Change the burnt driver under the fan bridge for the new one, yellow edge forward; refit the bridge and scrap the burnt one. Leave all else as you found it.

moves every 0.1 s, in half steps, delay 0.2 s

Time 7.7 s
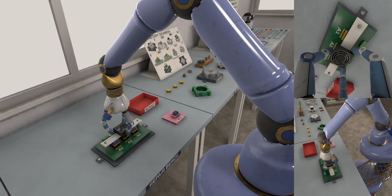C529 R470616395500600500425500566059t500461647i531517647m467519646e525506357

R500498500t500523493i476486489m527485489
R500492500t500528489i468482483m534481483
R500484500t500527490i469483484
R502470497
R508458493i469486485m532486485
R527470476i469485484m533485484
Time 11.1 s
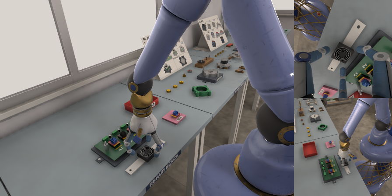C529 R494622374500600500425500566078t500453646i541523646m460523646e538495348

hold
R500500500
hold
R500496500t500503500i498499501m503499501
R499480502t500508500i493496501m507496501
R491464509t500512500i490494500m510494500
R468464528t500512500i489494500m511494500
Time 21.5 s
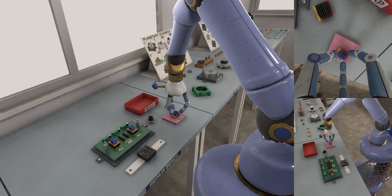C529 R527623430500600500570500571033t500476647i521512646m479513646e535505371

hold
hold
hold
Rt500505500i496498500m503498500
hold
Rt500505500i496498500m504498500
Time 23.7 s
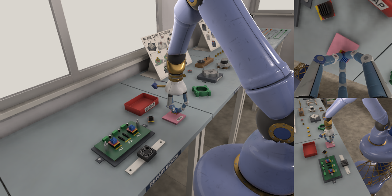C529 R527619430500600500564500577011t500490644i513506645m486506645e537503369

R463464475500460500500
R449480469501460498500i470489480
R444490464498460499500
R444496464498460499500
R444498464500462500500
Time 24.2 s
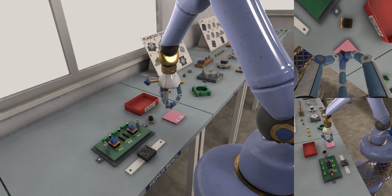C529 R516610422500600500530500595011t500490644i513506645m486507645e540498362

R444498464500462500500t500516490i470489479m531488478
R444496464499460502500
R446496465499460502500
R445496463499460502500
R445496463500462500500
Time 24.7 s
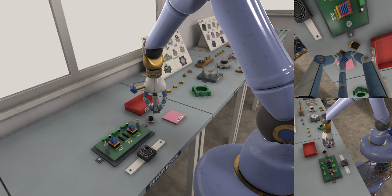C529 R502610414500600500497500600011t500490644i513506645m486507645e537498359

R444496464500462500500
R444498464500460500500t500515491i469489478m532489477
R446498465499460502500
R445496463499460502500
R444496464500462500500i469490479m531489479
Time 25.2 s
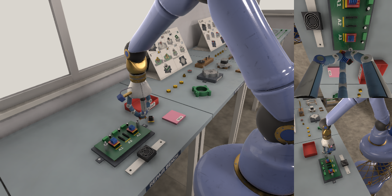C529 R486609403500600500458500591011t500490644i513506645m486507645e534499356

R444500464500460500500
R446504465499460502500
R455518470499464502500t500514492m531490479
R469538481500470500500
R483546490500478500500
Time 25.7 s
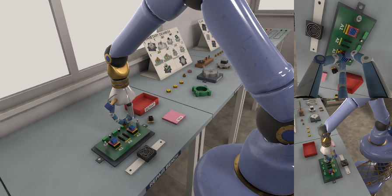C529 R474610395500600500432500573011t500490644i513506645m486507645e529502355

R496540495
R501524498
R502512501t500513492i468491478m532490478
hold
R500500500t500513493i469491479
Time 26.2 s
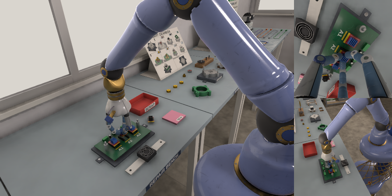C529 R472619393500600500425501566011t500490644i513507645m486507645e524506357

R500500500
hold
hold
R502498497501500503500
R505498496503502504500
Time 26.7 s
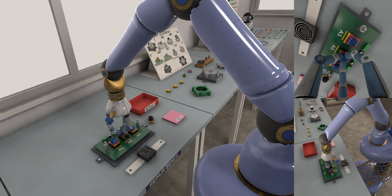C529 R472619393500600500425500566011t500490644i513507645m486507645e524506357

hold
Rt500512493i468492479m532491478
hold
hold
Rt500511494
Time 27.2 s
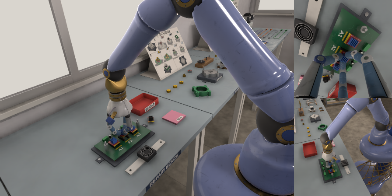C529 R472619393499600501426498567011t500490644i513507645m486507645e525505357

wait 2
R500502500i468492478m533491478
R503504499
R503506499502502501500t500510494
R502506501
R500508500500500500500
R500510500
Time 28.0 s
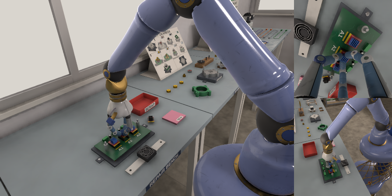C529 R472620393498600501426498567011t500490644i513507645m486507645e525505356

R500512500
R500514500t500509495
R501514498m533492477
R501516498i467493478
hold
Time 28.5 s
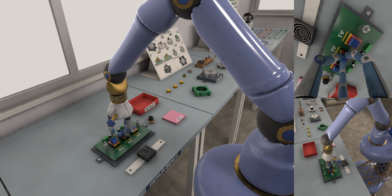C529 R472621393498600501426498567011t500490644i513507645m486507645e524506357

hold
R500508500t500504498i483494491m517493491
R500504500t500499500i499500500m501500500
R500502500i501500500m499500500
R501500498t500499500i501501500m499501500
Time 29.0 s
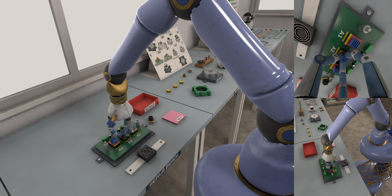C529 R472622393498600501426498567014t500489644i515507645m484508645e524506357

Rt500498500i501501500m499501500
R500496500t500497500i502502500m499502500
R500474500t500488501i508506501m492506501
R505454496t500482502i514509501m485510501
R531454474t500479502i516510501m483510501
R555468450499498497500t500480501i517510501m483510501
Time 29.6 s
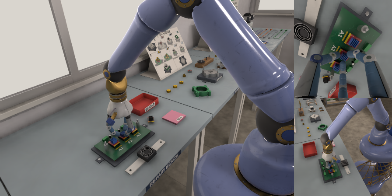C529 R473617393498600501426498567035t500477646i522513646m476514646e527504356

R570486436t500483500i514508500m487507500
R574502433499498497500i508505500m493504500
R567512441i504502500
R551514453497498498500
R533516470
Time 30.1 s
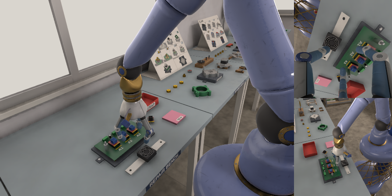C529 R490614378499600501425498566078t500453646i540523647m459524647e540494347

R517518486
R505514496
R501508498
hold
hold
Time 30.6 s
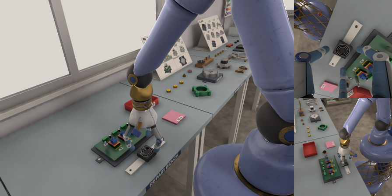C529 R494617374500600500425500566078t500453646i541523647m459524647e541493347

hold
R498518499
R497536498
R497544498
R498540499
R500530500
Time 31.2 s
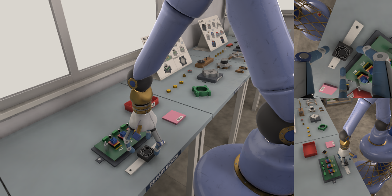C529 R493624373500600500425500566078t500453646i541523647m459524647e536496349

R502518501
R502510501
hold
hold
hold
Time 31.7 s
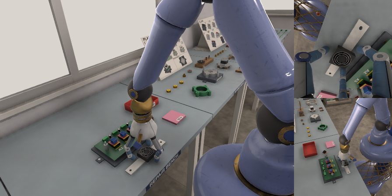C529 R494628373500600500425500566078t500453646i541523647m459524647e533498350

Rt500505500i496498500m504498500
hold
Rt500505500i496497500m504498500
Rt500505500i496497500m504497500
Rt500505500i496497500m504497500
Rt500505500i495498500m504497500
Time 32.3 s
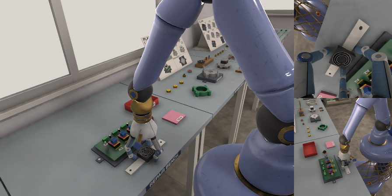C529 R494628373500600500425500566068t500459646i536521647m463521647e533498350

Rt500505500i495498500m505498500
Rt500505500i495498500m505498500
Rt500505500i495497500m505498500
Rt500504499i494497498m506497498
Rt500514495i482489493m518490493
Rt500523491i471483486m530483486
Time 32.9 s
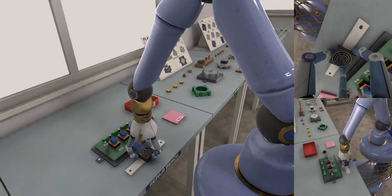C529 R494628373500600500425500566055t500466647i531518647m468518647e533498350

Rt500525490i467482483m533482484
Rt500524490m532482484
hold
R500498500
R500488500
R500472500
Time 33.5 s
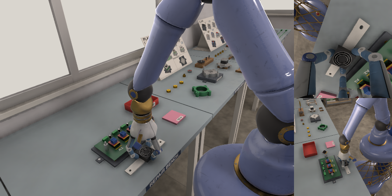C529 R494628373500600500425500566051t500468646i530517646m470517646e533498350

R496450503501500498500
R491426509
R476426523
R451448546
R432470565
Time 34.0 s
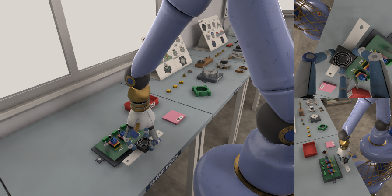C529 R491614376500600500425500566051t500468646i530517646m470517646e541494347

R425486568e447534525
R435494560
R446500548
R462506536
R479514521
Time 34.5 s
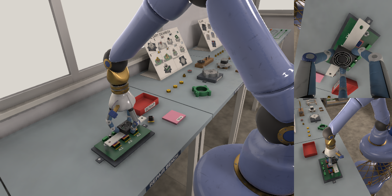C529 R473610392501600500425501566051t500468646i530517646m470517646e529502354

R492514507
R499510502i467484483m532483484
hold
hold
hold
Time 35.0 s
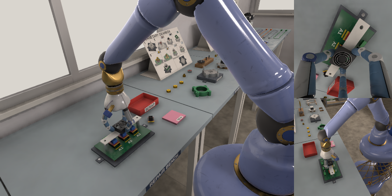C529 R471613394501600500425500566051t500469645i529517646m470517646e526504356

R500502500501502503500
R499502502
hold
R500500500502500501500
hold
hold
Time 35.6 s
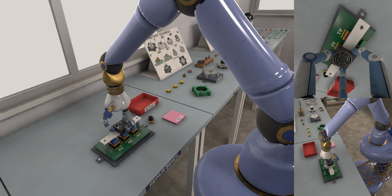C529 R471614394499600501425499566051t500469645i529517646m470517646e526504355

R500500500
hold
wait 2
R500500500500498500500
R500502500
R500504500
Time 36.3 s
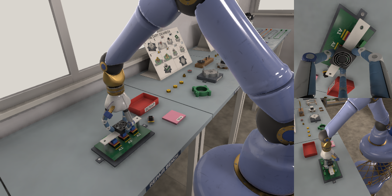C529 R471614394499600501425498566051t500469645i529517646m470517646e526504355

R500506500
R500508500
R500510500
R500510500i467484483m533484484
R500510500
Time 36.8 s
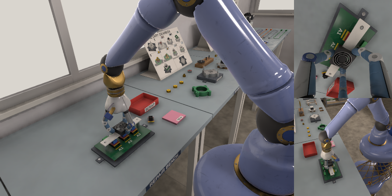C529 R471616394499600501425498566050t500469645i529517646m470517646e526505356

R500510500
R500510500
R500510500
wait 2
R500506500t500511496i482491493m518491494
R500504500t500499500i499500500m501500500
R500502500i501500500m499500500
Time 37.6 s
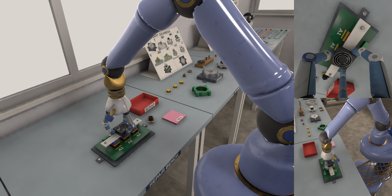C529 R471617394499600501425498566051t500469645i529517646m470518646e525505356

R500500500t500499500i501501500m499501500
Rt500499500i501501500m499501500
R500494500t500498500i501501500m499501500
R500474500500504500500t500490501i507504500m493504500
R504456505500508500500t500490501i507504500m493504500
R521458523498520499500t500492501m496503500
R538472544498532499500
